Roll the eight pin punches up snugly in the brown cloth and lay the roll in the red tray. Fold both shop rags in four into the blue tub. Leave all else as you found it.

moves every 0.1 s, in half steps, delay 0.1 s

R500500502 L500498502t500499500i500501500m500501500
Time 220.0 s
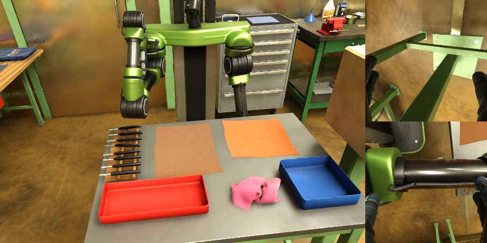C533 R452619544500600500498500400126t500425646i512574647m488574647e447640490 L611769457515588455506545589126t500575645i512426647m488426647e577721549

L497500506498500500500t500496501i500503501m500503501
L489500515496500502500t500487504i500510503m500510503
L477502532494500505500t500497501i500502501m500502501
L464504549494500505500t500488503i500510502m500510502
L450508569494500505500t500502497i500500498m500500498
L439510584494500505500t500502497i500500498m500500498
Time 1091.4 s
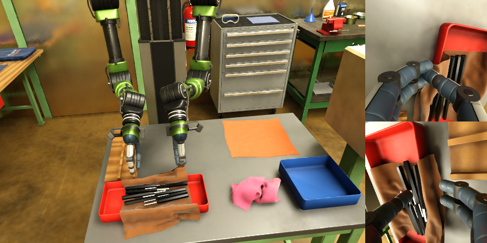C533 R454663421501589455498545589037t500473646i512526647m488527647e423635542 L495662427503598479517479404000t500503644i512500646m488499647e515634536

R507506515480500500500t500501500 L501480512498500500500
R510508519480500500500 L501478514496500500500
R512508519482500500500 L501476514
R512508517482500500500 L501478512496500498500
R509506513482500500500 L501484508
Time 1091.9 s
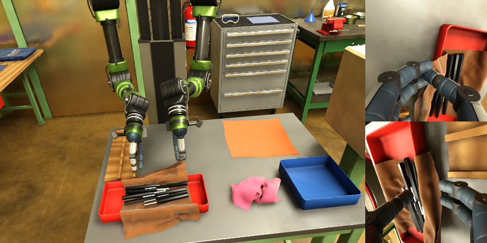C533 R455664424501583444498556583035t500474646i512526647m488526647e421637549 L495658430503597477517477404000t500503644i512500646m488499647e516634538

R505504510486500499500 L501490506
R503502506
hold
L500498502
hold
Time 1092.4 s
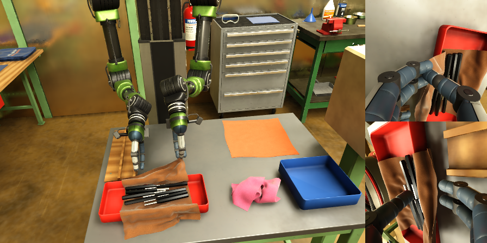C533 R456665425502578438498562578035t500474646i512526647m488526647e420637553 L495657430504597476516476404000t500503644i512500646m488499647e516635538

hold
R500502502t500501500i500499500m500499500
R502504502
R504510502498500500500t500504499i500496499m500497499
R506514501t500501500i500499500m500499500
R508520501i500499500m500499500
R508522501498500500500
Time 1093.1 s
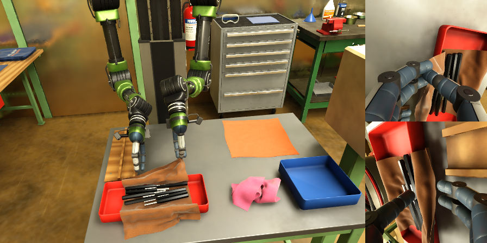C533 R457666425502578437498563578030t500476645i512523647m488524646e420637553 L495656430504597476516476404000t500503644i512500646m488499647e516635538

R508520501m500499500
R506518501498500500500t500502500i500498500m500497500
R504514500496500500500t500506498i500495499m500496499
R502512500t500503500i500497500m500497500
R500510500496500500500t500503499i500497499m500497499
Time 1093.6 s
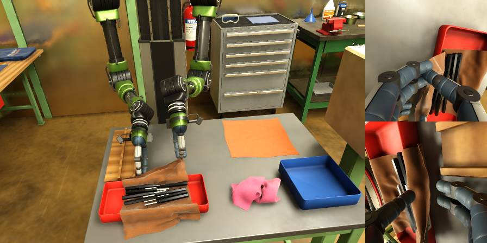C533 R458670425501577436498564577027t500478645i512522647m488522646e421637552 L495656430504597476516476404000t500503644i512500646m488499647e516635538

R500508500496500500500t500509497i500493498m500493498
R502508498494500499500t500500501i500499500m500500501
R502506498t500504499i500496499m500497499
R502506496494500499500t500498502i500500501m500500501
R500506498t500501500i500499500m500498500
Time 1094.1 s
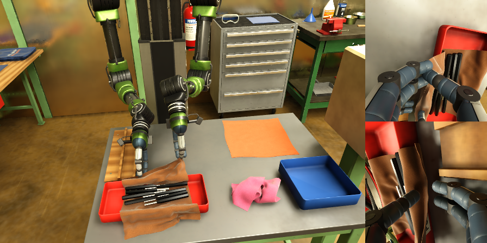C533 R458672424502575434498566575017t500483644i512517645m488518646e421637553 L495656430504597476516476404000t500503644i512500646m488499647e516635538

R500506498494500501500t500508497i500494498m500494498
R500504498t500503501i500497501m500497501
R500502498500500500500m500498501
R500500498506500501500t500500502i500499501m500499501
R500500498510500501500t500503501i500496501m500496501
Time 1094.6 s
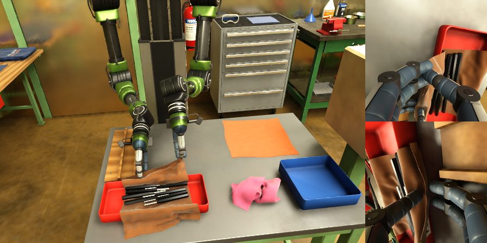C533 R458674423502573432498568573010t500487645i512513646m488514646e421637552 L495656430504597476516476404000t500503644i512500646m488499647e516635538

R500498498512500501500t500505500i500495500
R500498498512500499500t500505500i500495500m500495500
R500498498512500499500t500505500i500494500m500494500
R500498500t500505500i500495500m500494500
Rt500505500i500495500m500494500
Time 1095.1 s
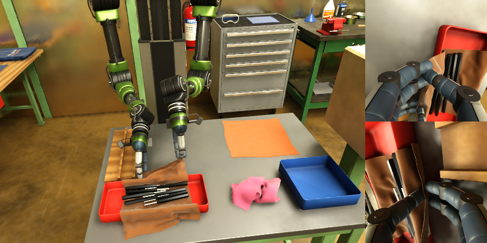C533 R458674423502578438498562578000t500492646i512507647m488508647e422637550 L495657430504597476516476404000t500503644i512500646m488499647e516635538

Rt500506500i500494500m500494500
Rt500510495i500491496m500492496
Rt500519489i500483492m500484492
Rt500526484i500478488m500478488
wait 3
Rm500481490
R498496502502500500500
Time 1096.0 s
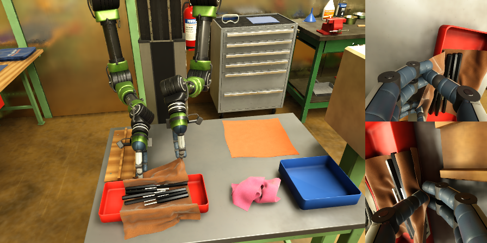C533 R458674423502579439498561579000t500496646i512504647m488503647e422637549 L495657430504597476516476404000t500503644i512500646m488499647e516635538

R498492502504500498500 L500498500
R498486502508498495500 L502498496
R498478504509498493500 L503496492502500500500
R498472504509498493500 L503496490
R498468504509498493500 L503496486502500502500
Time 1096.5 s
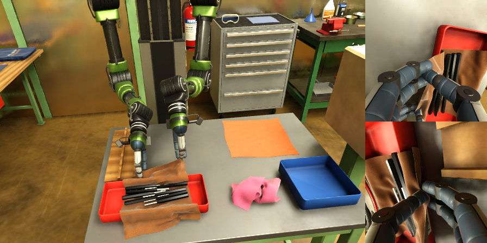C533 R458672423504582442499558582000t500496646i512504647m488503647e422637549 L495656429504597477516476404000t500503644i512500646m488499647e516634538

R498468500512498495500 L503494484
R500466496514498499500 L504492478502500502500
R501466488516498501500 L506490473502502500500
R502464482518498502500 L507490467
R504468476518500502500 L507490461502502500500
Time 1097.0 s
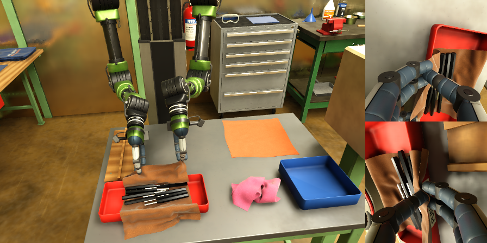C533 R458666422506586450499550586000t500496646i512504647m488503647e422636546 L496655425503598478516478404000t500503644i512500646m488499647e515633533

R506472471518500502500 L506490459502502500500
R506480471518500502500 L506492457502502500500
R504488472518500502500 L506498459502502500500
R504494472516500503500 L506502459502502500500
R503498470516500503500 L506506459504502500500
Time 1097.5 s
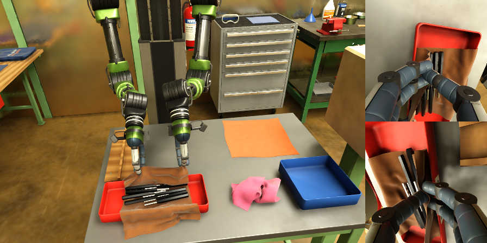C533 R459662416505592461498539592000t500496646i512503647m488503647e426633535 L497654416503598480515480403000t500503644i512500646m488499647e514630526

R503502468516500501500 L506512459
R503504468516500501500 L506516459504502502500
R505504467516500501500 L507520461504502502500
R503506470514500503500 L505520463504502500500
R504508472514500503500 L505524465504502500500
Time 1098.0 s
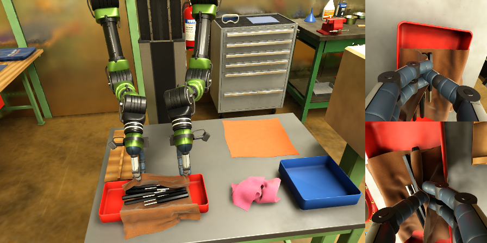C533 R460663410504596472498528596000t500496646i512503647m488503647e429628525 L499658408502599483514483402000t500503644i512500646m488499647e514626518

R504514472514500503500 L505530467504500500500
R504520472512500501500 L505538469504500502500
R504526472512500501500 L503546470504500502500
R502532474512500501500 L504550472
R502534476512500501500 L504552474504500500500
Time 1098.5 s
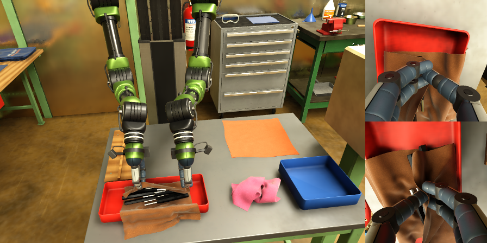C533 R461667404502598481498519598000t500496646i512503647m488503647e431621515 L500665401502599486513486402000t500503644i512500646m488499647e513622512

R502532480512500501500 L502546478504500500500t500480488
R503524484512500501500 L503536484504500500500
R501516490 L501524490
R500508496506500501500
hold
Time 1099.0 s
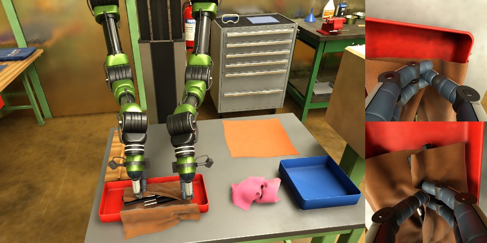C533 R461673400502599489498511599000t500496646i512503647m488503647e433615507 L500673397502599489513489401000t500502644i512500646m488500647e513618506

hold
hold
hold
R500498500498500500500t500522488i500482491m500483491 Lt500482489i500515491m500515491
R500498498496500498500t500512493i500490495m500491495 L500498500496500500500t500491495i500507496m500507495
R502496496494500499500t500494499i500507499m500507499 L500496498t500508500i500490499m500490499
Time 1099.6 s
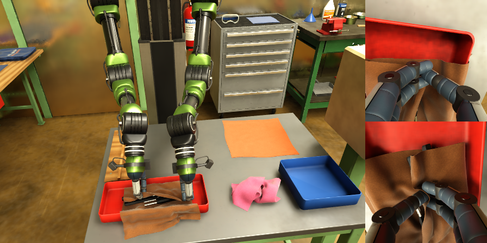C533 R461673400501599490498510599000t500496646i512503647m488503647e433614506 L500674397502599489513489402000t500502644i512500646m488500647e513618506

R500494496492500499500t500497500i500503500m500504500 L500496496494500499500t500505501i500494500m500494500
R499488494490500499500t500488500i500512499m500512500 L498490496492500499500t500512502i500487501m500488501
R497482494490500499500t500493501i500507500m500507501 L496482496490500499500t500507502i500494501m500494501
R497474492488500499500t500490500i500510500m500510500 L494474497488500499500t500510500i500490500m500490500
R497468490488500499500t500496500i500504500m500504500 L492468497488500499500t500503500i500496500m500496500
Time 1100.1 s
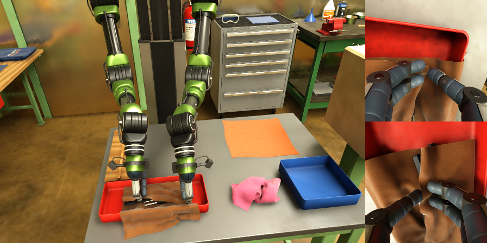C533 R461672399502599485498515599009t500486645i512512646m488512646e433615507 L500673396502599485513485402006t500512646i512489646m488489647e513618507

R495468484488500499500t500494500i500506500m500506500 L490468495486500497500t500507500i500492500m500492500
R494470480488502497500 L487468491486502497500t500504500i500496500m500496500
R492474473488502497500t500495500i500506500m500506500 L487472487488502497500t500507500i500493500m500493500
R491476467488502497500t500496500m500504500 L484474483488502499500t500504500i500496500m500496500
R491476463486500499500t500495500i500505500m500505500 L482474481488502499500t500506500i500494500m500494500
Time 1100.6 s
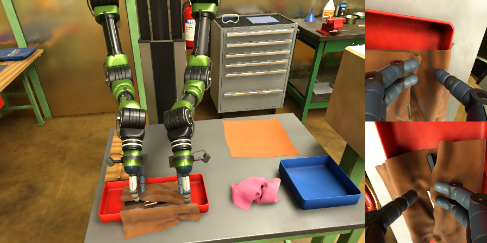C533 R460666395503597477499523597024t500479645i512520646m488520647e432616508 L498667394503597476512476404023t500521645i512480646m488481646e512620509

R491476463486500499500t500496500i500504500m500504500 L482476481488502497500
R491480465486500499500t500495500i500505500m500505500 L482478481488502497500t500505500i500495500m500495500
R493482468488502497500 L482480483488504497500i500496500m500496500
R494486474488502497500t500496500i500504500m500504500 L487484487488504497500t500504500i500495500m500495500
R496488482488502497500 L489488491488502497500i500497500
